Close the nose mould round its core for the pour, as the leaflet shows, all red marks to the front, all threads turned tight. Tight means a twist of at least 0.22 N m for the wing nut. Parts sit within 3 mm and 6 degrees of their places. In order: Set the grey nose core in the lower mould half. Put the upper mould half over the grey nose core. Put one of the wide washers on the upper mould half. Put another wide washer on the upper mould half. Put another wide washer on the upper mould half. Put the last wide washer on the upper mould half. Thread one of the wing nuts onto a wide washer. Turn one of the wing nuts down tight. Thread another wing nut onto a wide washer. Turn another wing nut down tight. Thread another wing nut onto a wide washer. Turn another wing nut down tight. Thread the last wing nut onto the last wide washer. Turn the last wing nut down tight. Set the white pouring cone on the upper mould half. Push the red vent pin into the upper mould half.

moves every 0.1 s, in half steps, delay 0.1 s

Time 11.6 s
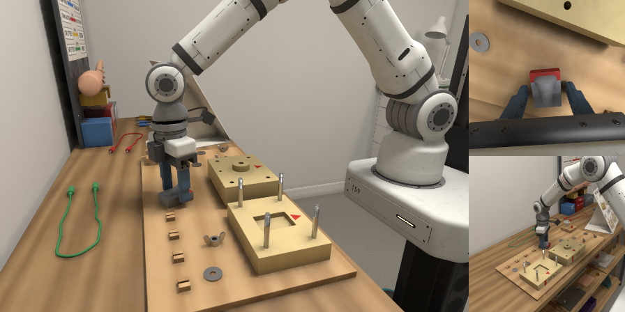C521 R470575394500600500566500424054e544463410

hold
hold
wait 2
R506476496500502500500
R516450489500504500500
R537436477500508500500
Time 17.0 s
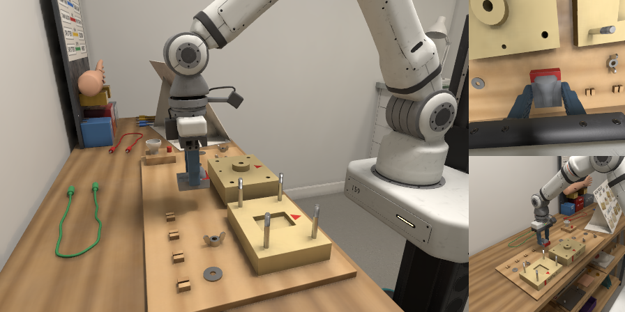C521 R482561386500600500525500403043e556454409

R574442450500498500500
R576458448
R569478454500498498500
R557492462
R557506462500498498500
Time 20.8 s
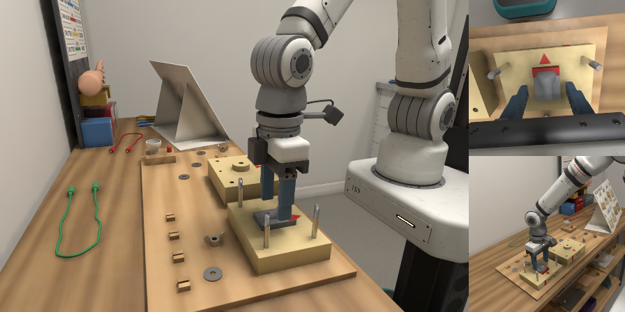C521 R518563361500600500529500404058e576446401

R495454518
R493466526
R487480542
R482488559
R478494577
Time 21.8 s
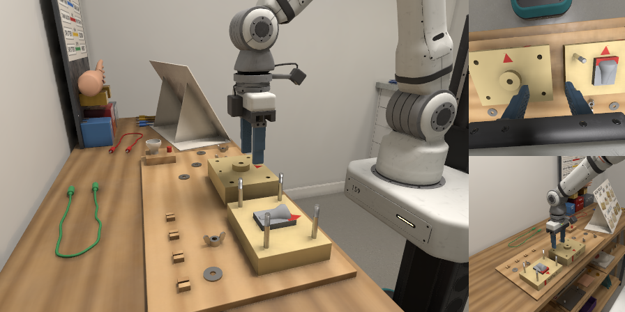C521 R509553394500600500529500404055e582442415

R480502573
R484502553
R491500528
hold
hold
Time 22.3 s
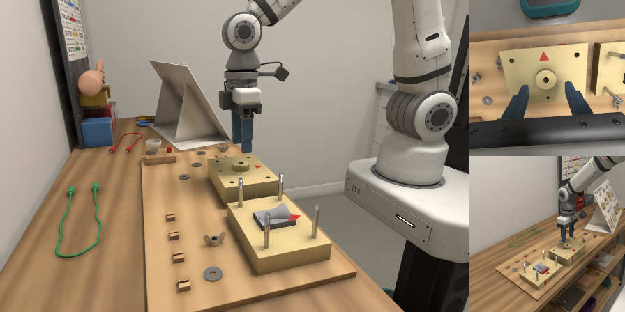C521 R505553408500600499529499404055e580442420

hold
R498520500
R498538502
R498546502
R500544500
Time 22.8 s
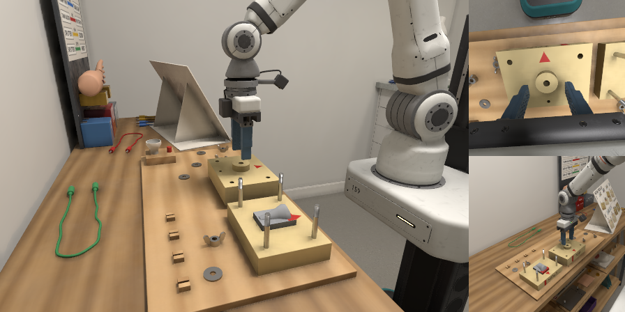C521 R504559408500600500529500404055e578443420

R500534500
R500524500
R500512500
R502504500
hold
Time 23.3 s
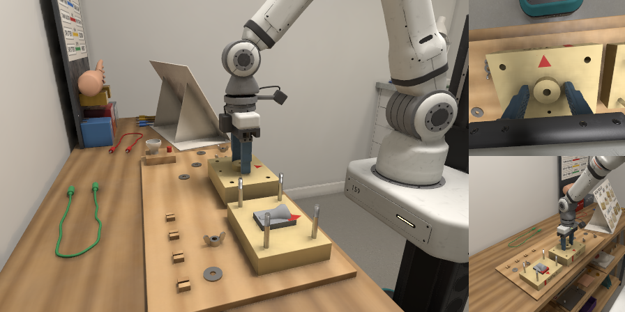C521 R504566408500600500529500404055e572445419

R500498500500500500473
R500500500
hold
hold
hold
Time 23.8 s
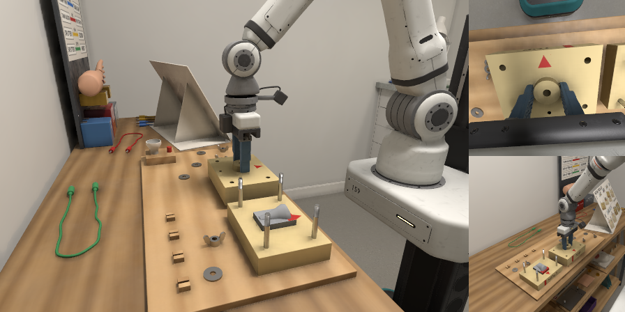C521 R505566408500600500529500404040e572445419

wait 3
R500478498
R502456494
R503430484500500502500
R507414474
R509416464
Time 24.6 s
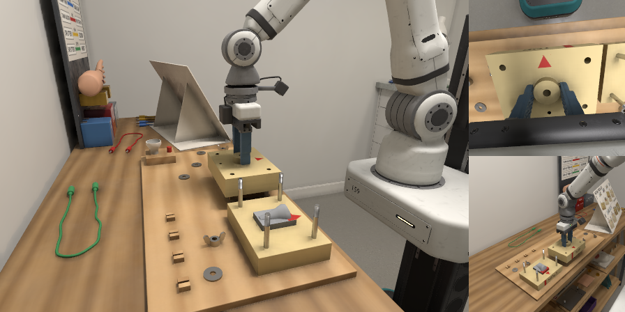C521 R505559407500600500529500404040e577443419

R511428456
R514448448
R516462439
R520476427
R523486417
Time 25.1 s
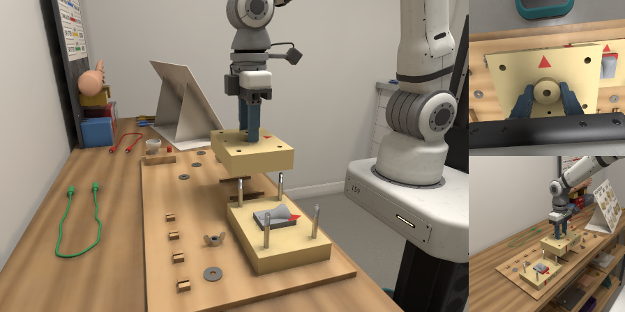C521 R508543394500600500529500404040e587440418

R527492411
R527494409
R525492413
R522492423
R516494441
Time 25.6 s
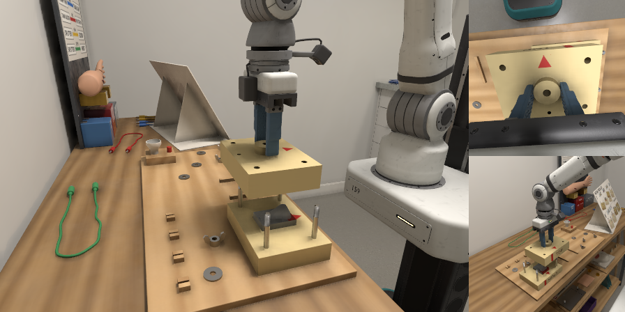C521 R515543371500600500529500404040e587441411

R513494460
R507492478
hold
hold
hold
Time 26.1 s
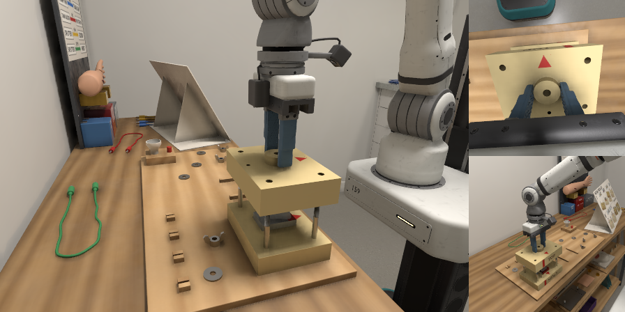C521 R518543361500600500529500404040e586441408

hold
hold
R502492502
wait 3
R500494500
R500498502
R502502502
R502504502
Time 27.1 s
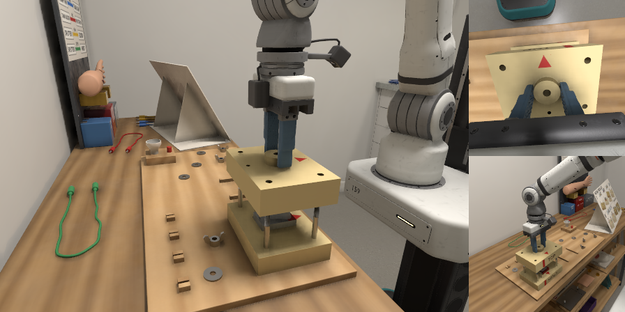C521 R518543361500600500529500404040e586441408

R502502500
R500500500
R500498500
R502498502
R502498502
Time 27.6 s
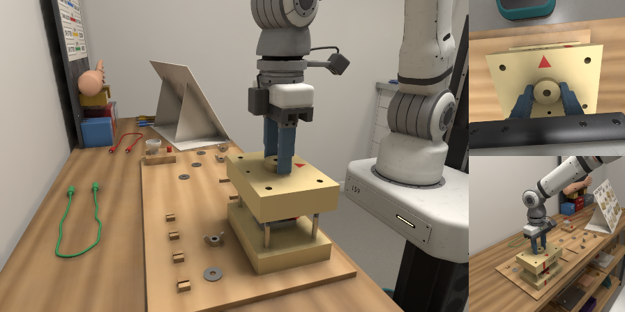C521 R518546361500600500529500404040e585442407

R502500500
R500502500
R500504500
R502504502
R502504502
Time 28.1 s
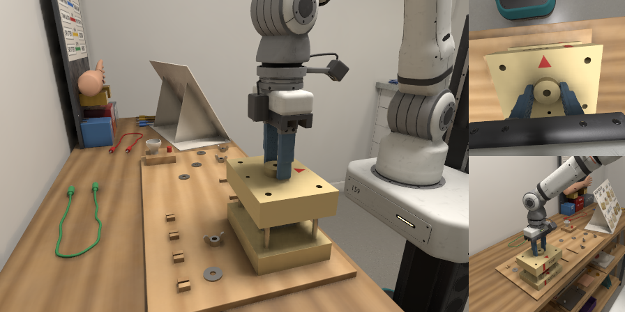C521 R518548361500600500529500404040e584442407

R502502500
R500502500
R500504500
R502504502
R502504502
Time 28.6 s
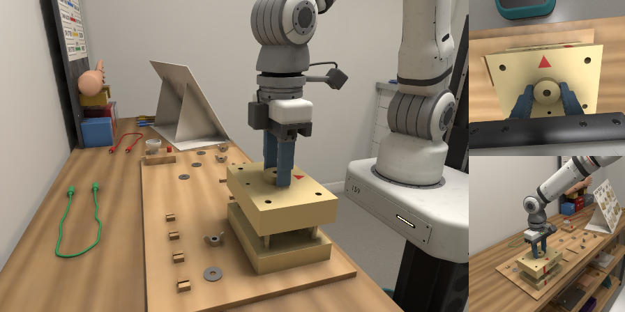C521 R518551361500600500529500404040e583443406

R502502500
R500502500
R500502500
R502504502
R502504502
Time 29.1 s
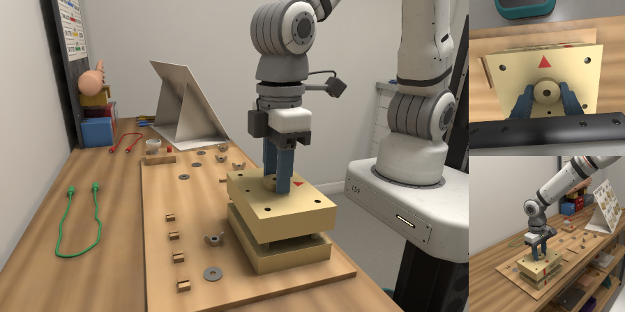C521 R518554361500600500529500404040e581443405

R502504502
R500502500
R502502500
R502502500
R502504502
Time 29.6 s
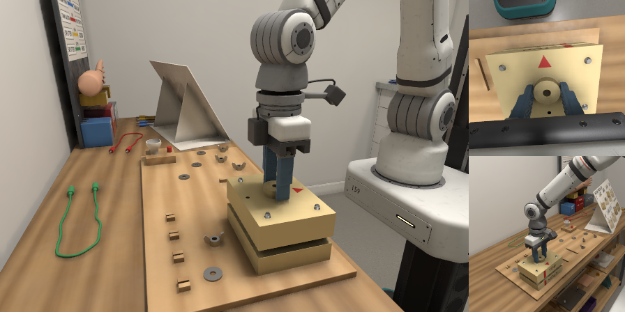C521 R518557361500600500529500404040e580444404

R500504500
R500504500
R502502500
R502506502500500498514
R502506502
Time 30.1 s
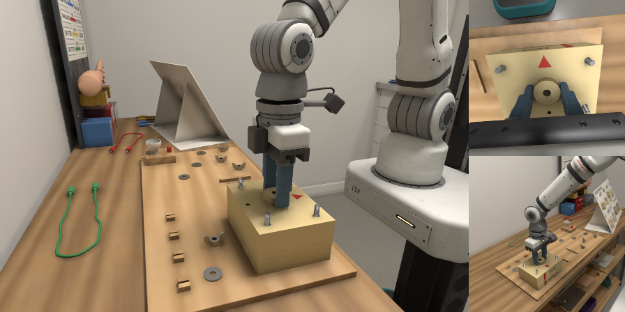C521 R518560361500600499529500404040e579445403

R500500500500500500500
R500498500
hold
hold
hold
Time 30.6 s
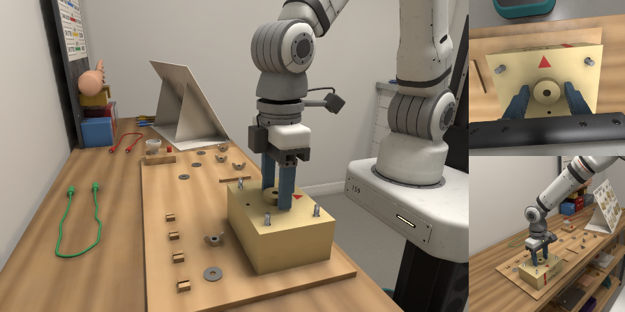C521 R518560361500600499529499404054e579445403

hold
hold
hold
R500498502
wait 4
R500478498500500498484
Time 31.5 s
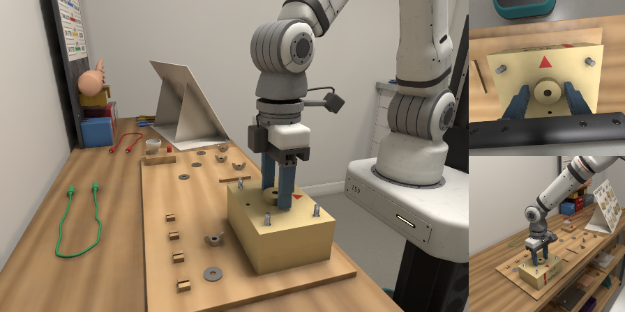C521 R518560361500600499529499404054e579445403

R496460494
R479464481
R461480465
R438494446502500502500
R428500434
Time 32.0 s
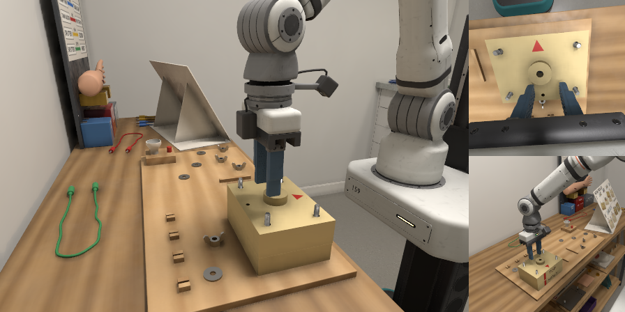C521 R512553356501600500529499404038e578445402

R428504432
R432512440
R449532454
R463552465
R477560479
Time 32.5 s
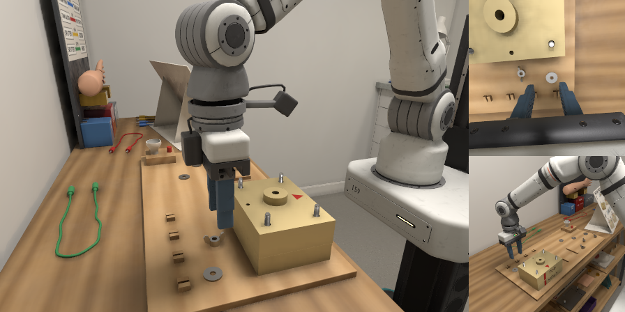C521 R495558341500600501529500404038e563456390

R490556488
R498534496
hold
hold
hold
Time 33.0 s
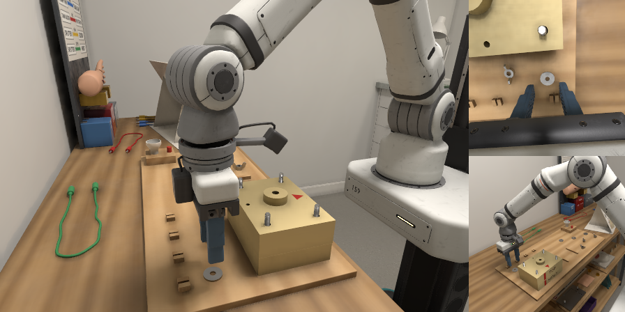C521 R493567338500600500529500404038e557461386

R500516500
R500534500
R500542500
R502538500
R502530500
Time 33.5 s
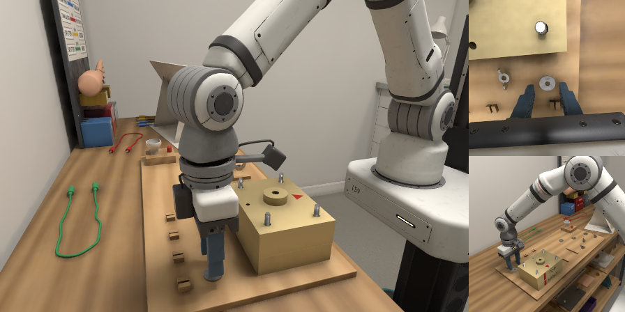C521 R493574338500600500529500404038e555463384

R500522500
R500512500
hold
hold
R500498500498500500479
hold
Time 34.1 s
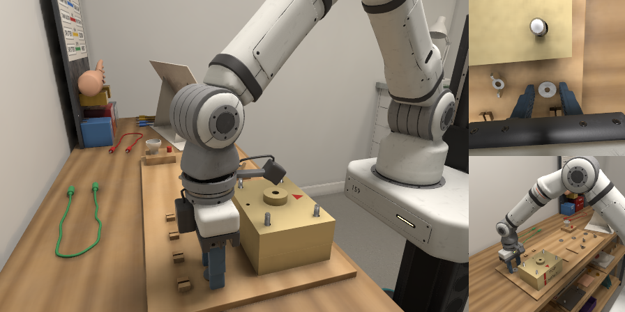C521 R493578338500600500529500404038e554465383

R500500500
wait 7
R500502500
hold
hold
R502472500
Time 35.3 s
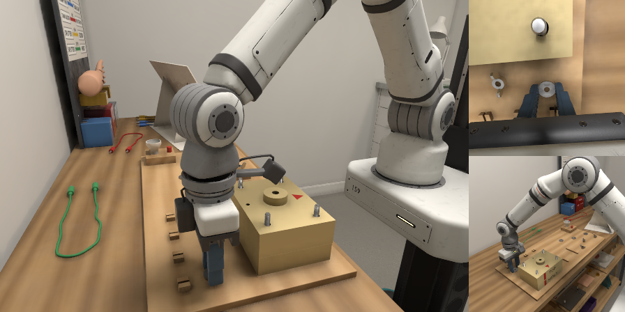C521 R493578338500600499529499404025e554465383

R506440502
R516412503
R526404507
R538414511
R548436514502500500500
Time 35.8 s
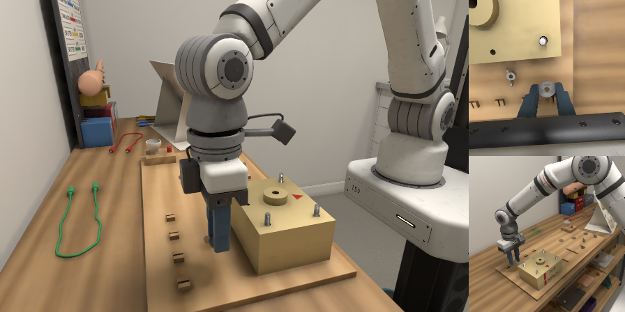C521 R496562339499600499529499404025e561458388

R559464516
R565486516
R552502514
R534508511
R516506503
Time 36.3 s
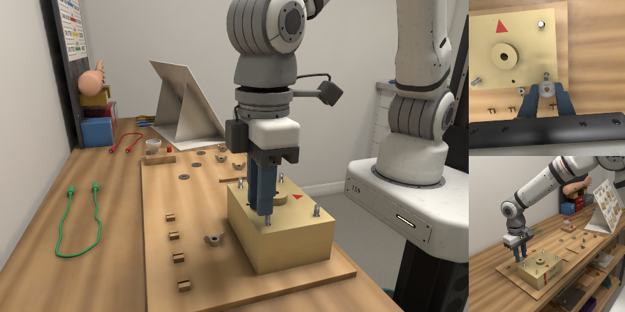C521 R511553343499600500529500404025e573449394

hold
R500500500
hold
hold
hold
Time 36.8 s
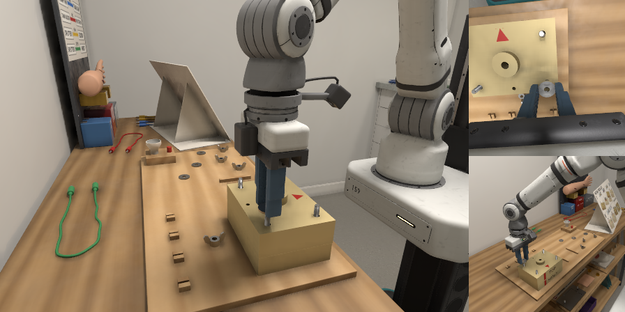C521 R512554343500600500529500404025e574448395

R500502500
R500506500
R500508500
R500506500
R500504500
R500504500
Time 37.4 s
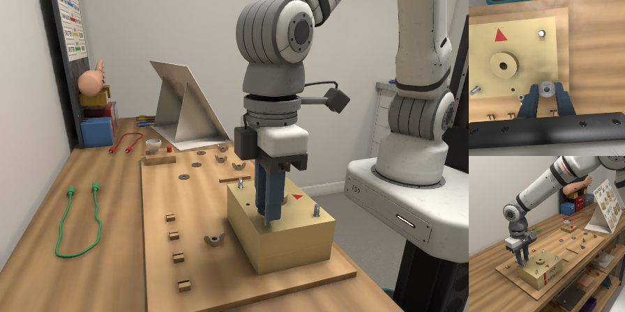C521 R512556343500600500529500404025e574449394

R500504500
R500506500
R500508500
R500508500
R500508500
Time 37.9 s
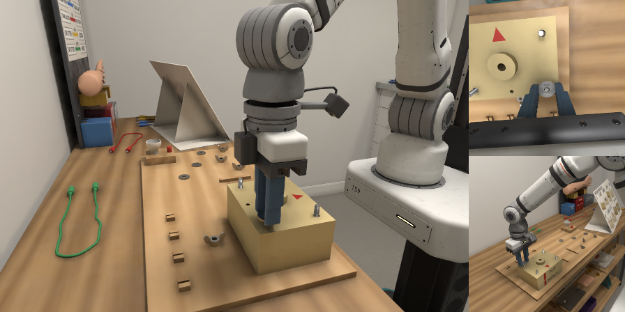C521 R512557343500600500529500404025e573449394

R500510500
R500510500
R500508500
R500506500500500500513
R500504500
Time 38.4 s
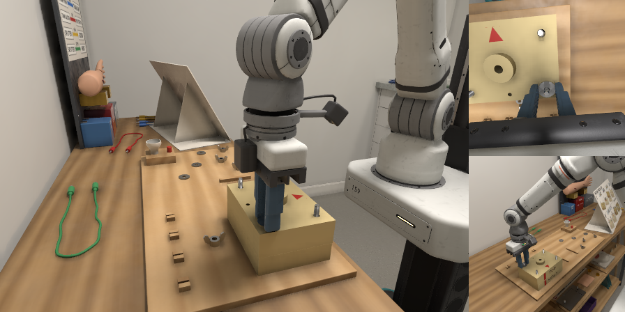C521 R512560343500600500529500404025e572450393

hold
hold
hold
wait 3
R500478504
R496458508
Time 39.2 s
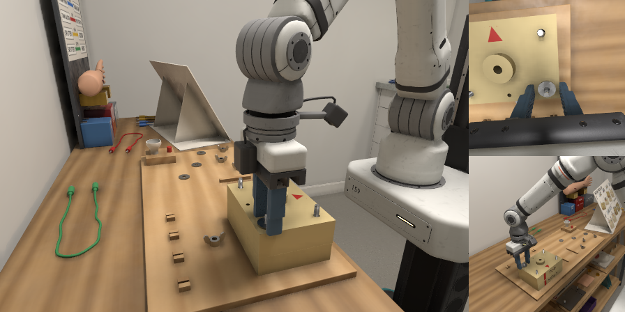C521 R512560343500600500529500404038e572450393

R489460522
R477480541
R464494565
R457496583
R453498592
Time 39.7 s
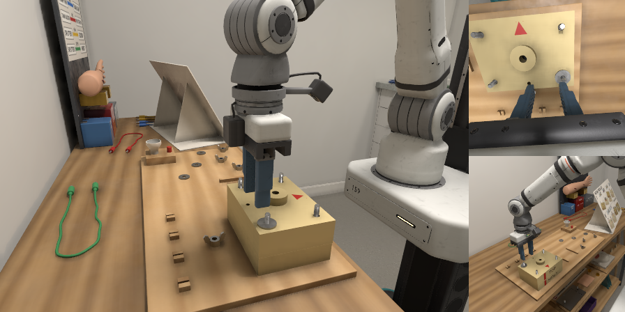C521 R508553352500600500529500404038e573448399

R449500594500500500500
R449504594
R449508594
R451514592
R451518592
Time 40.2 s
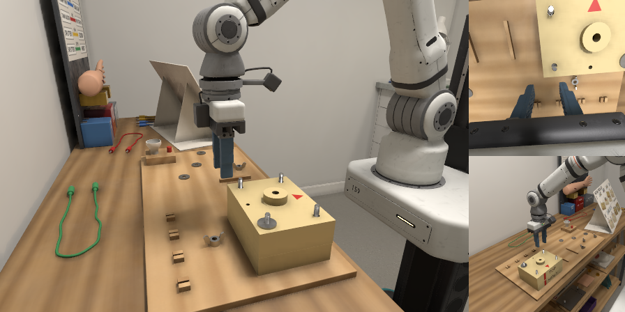C521 R494554377500600499529499404038e568448408

R451524592
R451528590
R451528590
R451528590
R453528590
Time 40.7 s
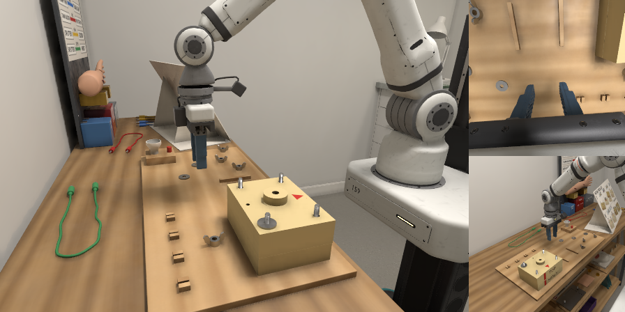C521 R481560402500600500529500404038e558452416

R453528586
R460524571
R472518553
R487508526
R496500508
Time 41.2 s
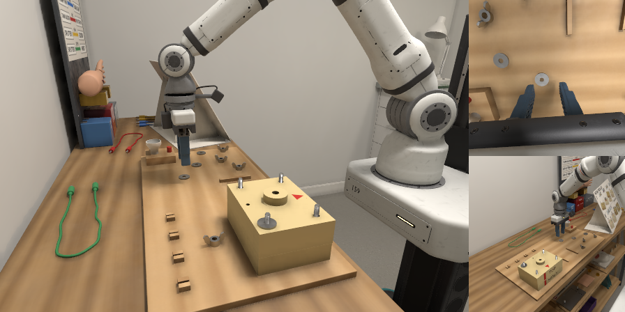C521 R470567422500600500529500404038e548458424

hold
hold
R500518500
R500536500
R498542500
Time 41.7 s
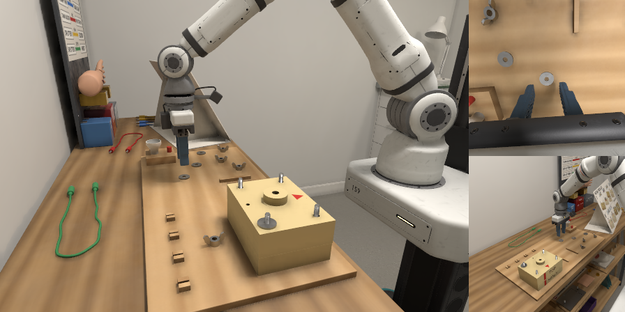C521 R469568423499600500529500404038e547459424

R498538500
R500530500
R502522500
R500510500
hold
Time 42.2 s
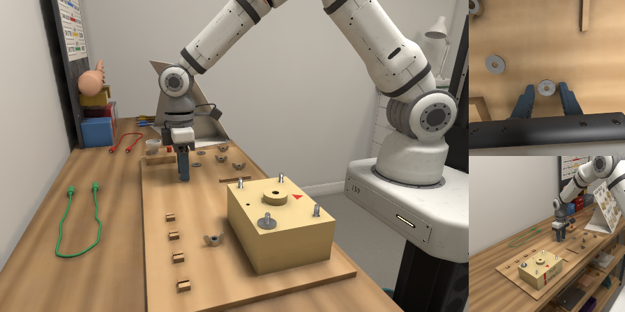C521 R469578423500600500529500404038e543463424

hold
R502500500498500500479
hold
hold
R500500500
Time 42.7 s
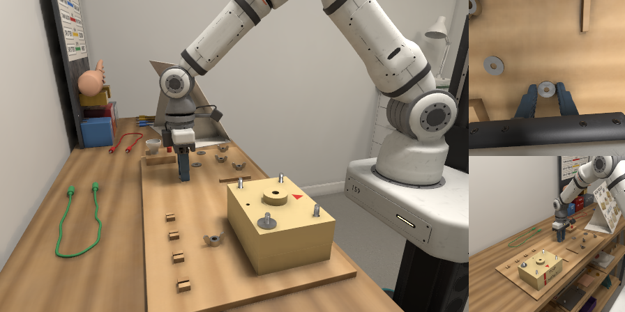C521 R469578423499600499529499404027e543463424

hold
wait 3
R504482494
R511466484
R525460465
R536464449
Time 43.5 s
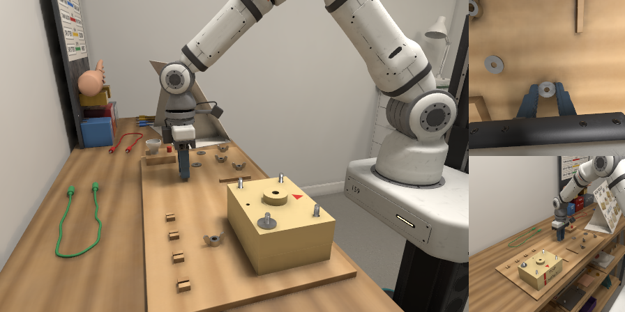C521 R470575422499600499529499404026e545461423

R544462435
R550458426
R554458424
R554460424500500498500
R552460424
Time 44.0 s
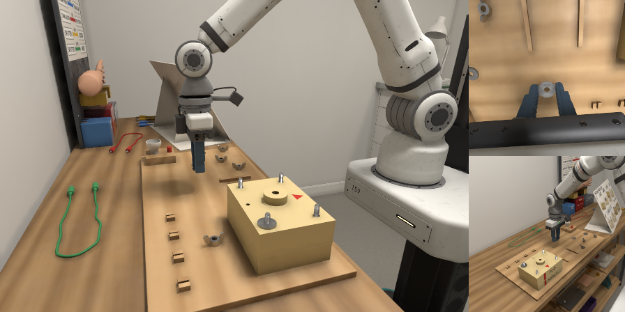C521 R482564404499600500529500404026e558452416

R550458424
R554462424
R554466424
R550478428
R544492437
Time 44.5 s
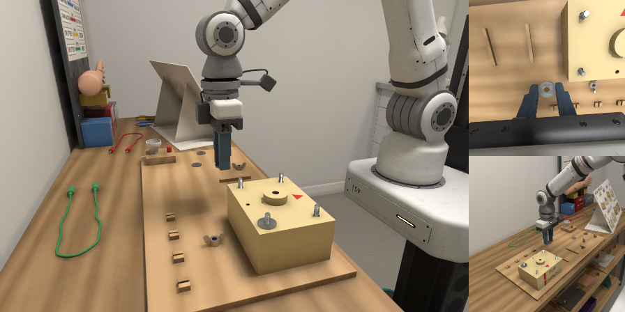C521 R496554384500600500529500404026e571446410

R531504455
R519508473500500500500
R508506488
hold
hold
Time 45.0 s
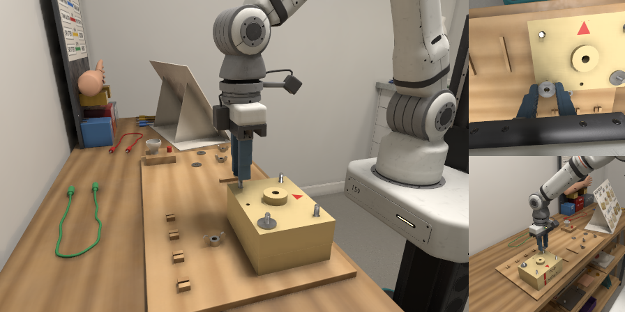C521 R504554373500600500529500404026e574445407

hold
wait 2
R500502502
R500506502
R500508502
R500506500
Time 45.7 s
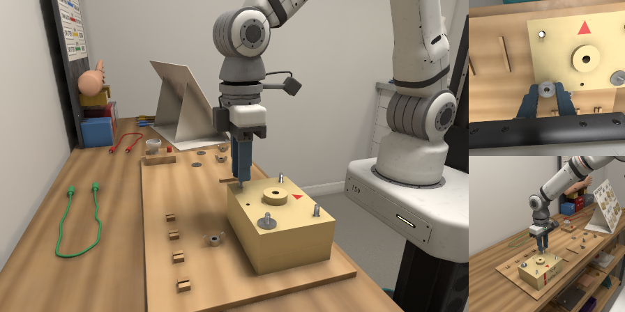C521 R504555373500600500529500404026e574446407

R500504500
R500504500
R500506500
R500508500
R500510500
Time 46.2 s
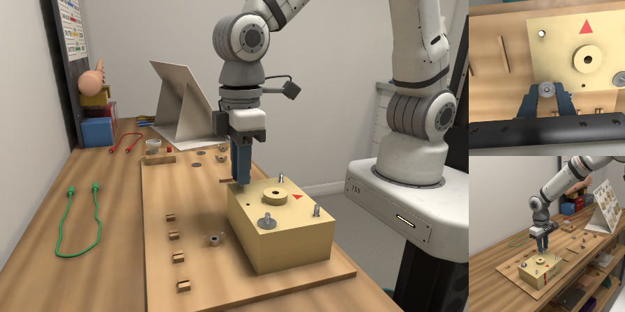C521 R503557373500600500529500404026e573446407

R500512500
R502512500
R502512500
R500508500500500500512
hold
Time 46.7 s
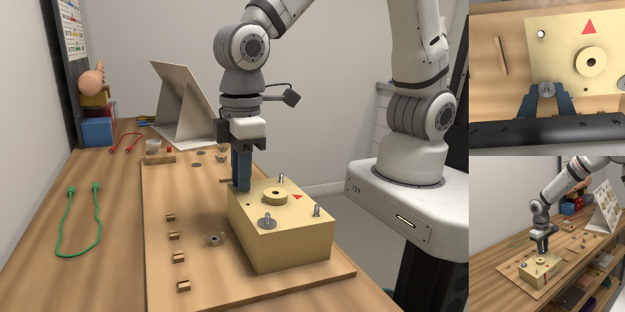C521 R504560373500600500529500404026e571447406

hold
hold
hold
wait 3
R500478504
R498458508
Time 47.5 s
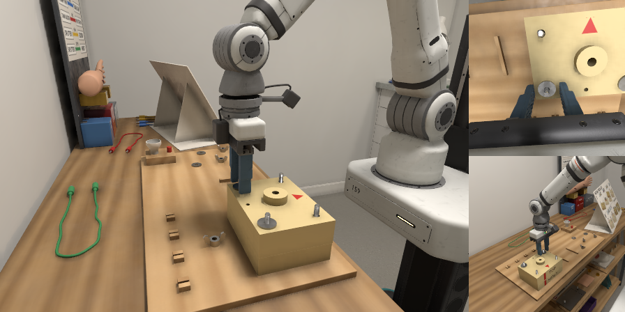C521 R503560373500600500529500404038e571447406

R493462520
R485480534
R476494555
R470502573
R465512587
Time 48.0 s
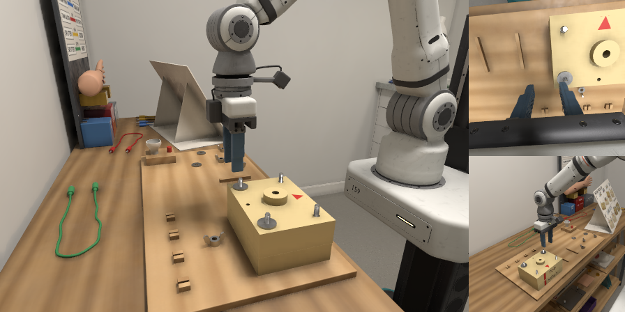C521 R500553383500600500529500404038e574445410

R461518593
R461522595
R461524595
R461524595
R461522595
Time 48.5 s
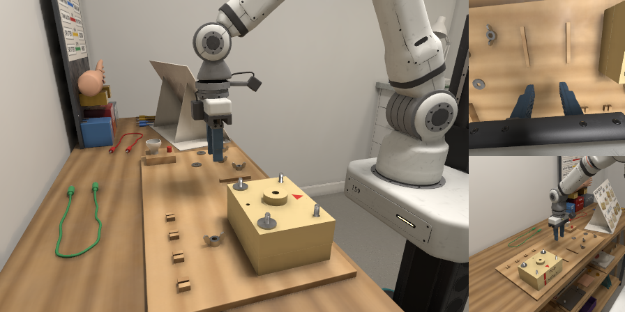C521 R489559408500600499529499404038e566447418

R461522595
R461524595
R461524593
R463522589
R470518575
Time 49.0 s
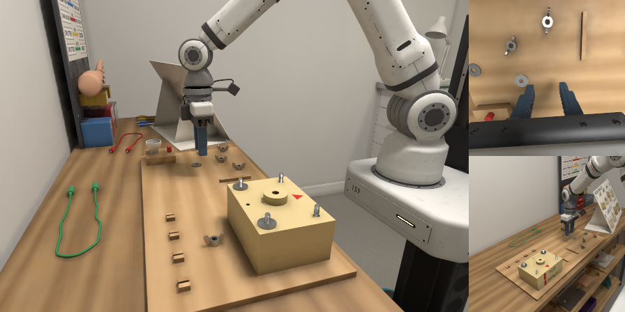C521 R479565434500600500529500404038e556453427

R478514557
R489506530
hold
hold
R500500498
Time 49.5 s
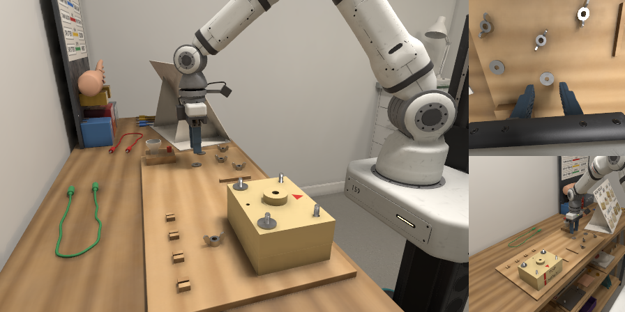C521 R475567444500600500529500404038e551457433

hold
R500500500
R500508500
R500526500
R498540500
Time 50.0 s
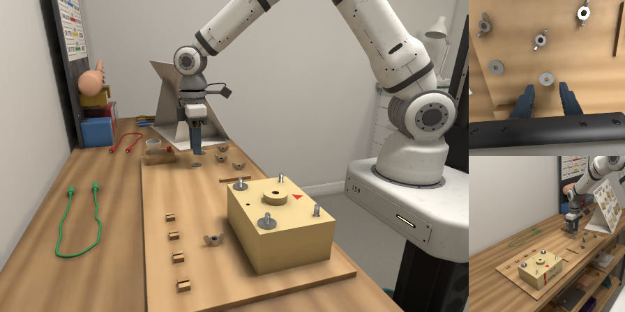C521 R475569444500600500529500404038e551457433

R498542500498500500500
R500534500
R502526502
R500516500
R500506500
